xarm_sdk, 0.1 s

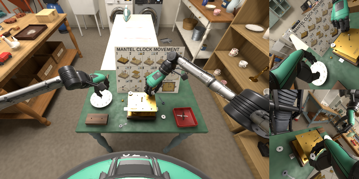R 466 -103 969, 1 1 -100, -46 89 1, 17, tips 15 30 124, 24 63 125, 6 61 125, -10 40 63, -21 39 57. L 428 162 1031, 1 0 -100, -94 33 0, 34, tips 15 -22 125, 23 -71 126, 6 -71 125, -10 -40 66, -22 -39 59. Base. Head 0 52. Camera 77 0 1489, 62 0 -78, 0 -100 0
right.set_servo_cartesian([465.9, -103.1, 968.8, 179.7, 0.5, -152.5])
right.set_gripper_position(153)
right.move_thumb(15.4, 29.8, 124.4)
right.move_index(23.8, 63.0, 125.4)
right.move_middle(6.0, 61.1, 125.2)
right.move_ring(-10.1, 40.2, 62.9)
right.move_little(-20.7, 39.0, 56.9)
left.set_servo_cartesian([427.9, 162.3, 1031.3, -179.7, 0.4, -109.6])
left.set_gripper_position(304)
left.move_thumb(15.1, -22.0, 124.6)
left.move_index(23.3, -71.4, 125.9)
left.move_middle(6.3, -71.2, 124.9)
left.move_ring(-10.0, -39.8, 65.9)
left.move_little(-21.7, -38.6, 59.1)
base.move(0.0, 0.0, 0.0)
head.move(0.1, 51.5)

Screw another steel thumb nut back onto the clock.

right.set_servo_cartesian([465.0, -103.0, 969.4, 179.7, 0.5, -157.5])
right.set_gripper_position(20)
right.move_thumb(16.1, 44.1, 120.5)
right.move_index(22.8, 55.1, 123.4)
right.move_middle(6.0, 54.1, 122.2)
right.move_ring(-10.1, 40.3, 60.5)
right.move_little(-20.2, 40.0, 54.3)
left.set_servo_cartesian([427.4, 162.5, 1031.5, -179.7, 0.4, -109.6])
left.set_gripper_position(302)
left.move_thumb(15.0, -22.1, 124.6)
left.move_index(23.3, -71.4, 126.0)
left.move_middle(6.4, -71.3, 124.9)
left.move_ring(-10.0, -39.9, 66.0)
left.move_little(-21.5, -38.7, 59.2)
base.move(0.0, -0.1, 0.0)
head.move(0.0, 51.5)
